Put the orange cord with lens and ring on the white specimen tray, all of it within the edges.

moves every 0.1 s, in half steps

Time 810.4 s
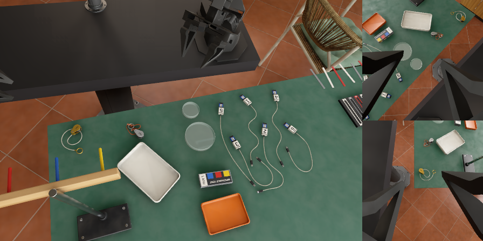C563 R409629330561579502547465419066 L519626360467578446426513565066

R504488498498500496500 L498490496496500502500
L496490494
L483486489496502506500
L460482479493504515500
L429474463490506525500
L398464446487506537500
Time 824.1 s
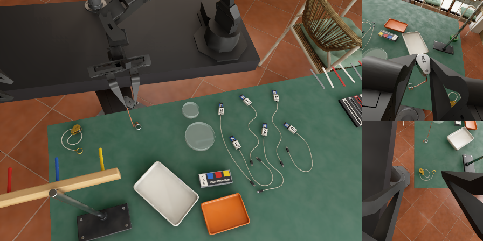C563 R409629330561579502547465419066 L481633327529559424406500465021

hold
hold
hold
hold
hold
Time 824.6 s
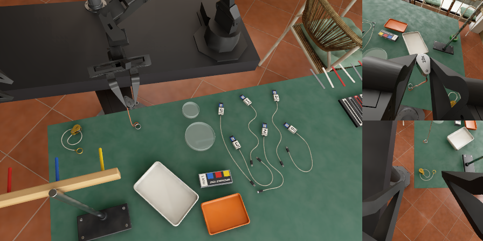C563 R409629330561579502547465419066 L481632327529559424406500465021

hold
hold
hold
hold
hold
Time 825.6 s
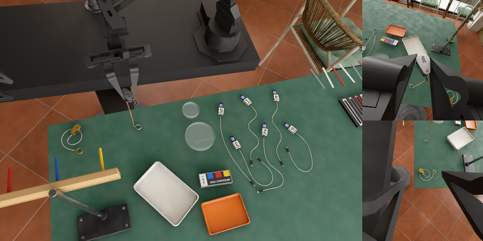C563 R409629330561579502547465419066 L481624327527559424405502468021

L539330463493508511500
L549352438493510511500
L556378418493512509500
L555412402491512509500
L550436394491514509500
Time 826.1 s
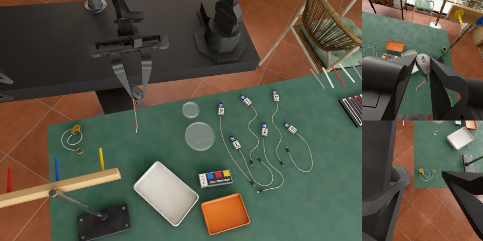C563 R409629330561579502547465419066 L490602313519559421403501477021

L546468390491516509500
L544500388492516505500
L546520388492516505500
L546534392492516505500
L545540402492514505500
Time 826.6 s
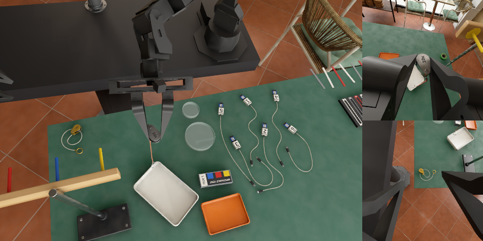C563 R409629330561579502547465419066 L500607292509557418401499488021

L543540412492514505500
L536538425494512504500
L531536435494510502500
L522532452494508502500
L513526465
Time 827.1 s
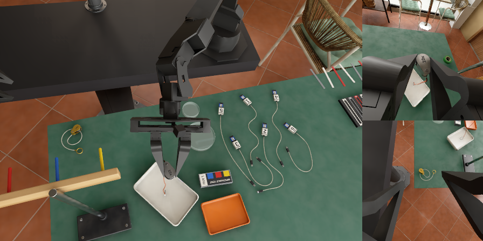C563 R409629330561579502547465419066 L506617279504556417400498495021

L508526479
L509540489
L512556495
L516574495
L517588491
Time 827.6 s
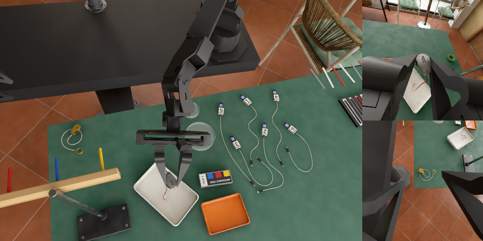C563 R409629330561579502547465419066 L508630277502555417400497495021

L519596489
L517600487500502498500
L517602489502504498500
L515604487508504497500
L517606487512504499500
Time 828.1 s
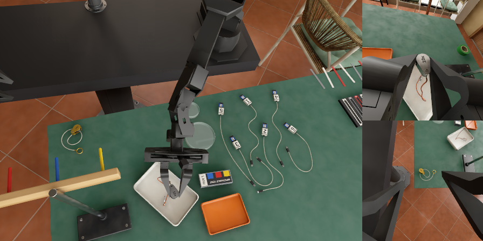C563 R409629330561579502547465419066 L511650275502557418400497496021

L517604487514502499500
L515594485514500501500
L511572483
L505548482504500504500
L503520484
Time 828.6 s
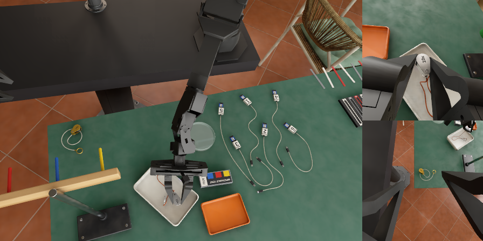C563 R409629330561579502547465419066 L514673274502566425400498496021

L501498484
hold
hold
L499486490498500500500
L501494492504500502500
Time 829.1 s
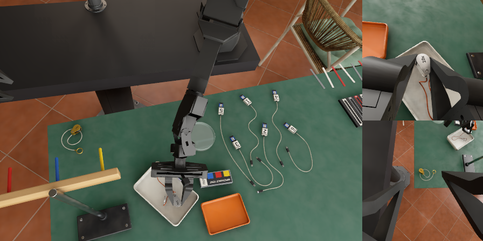C563 R409629330561579502547465419066 L514675274501567426400498497021

L505506492510500501500
L507512491514500503500
L507510489512498505500
L505502490508496505500
L501492490
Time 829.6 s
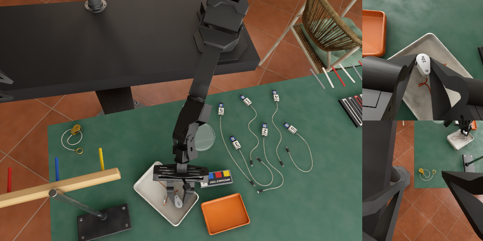C563 R409629330561579502547465419066 L515680274501574433400499498021

hold
hold
L499480488496500502500
hold
L499480488
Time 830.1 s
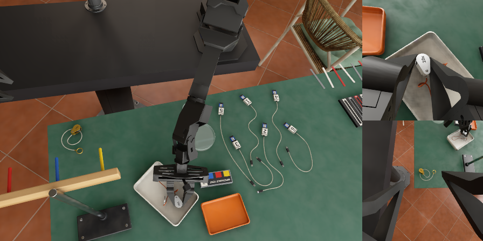C563 R409629330561579502547465419066 L515681274500575434400498497021

hold
L499480488496500500512
hold
hold
hold
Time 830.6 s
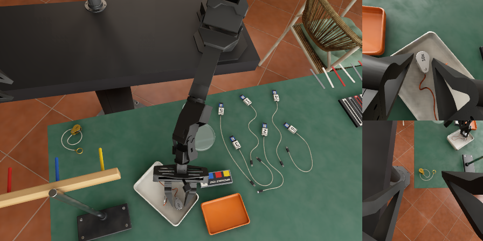C563 R409629330561579502547465419066 L515681274501575434400498497033

L499476488
L499464488
L499446490
L500412496488498501500
L500372504478498502511
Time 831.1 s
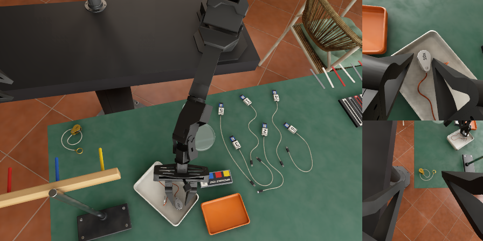C563 R409629330561579502547465419066 L516679275502576435400499496033

L502338520466498503500
L499332536458502501520
L498344554458504501500
L497362564462508497500
L497386560
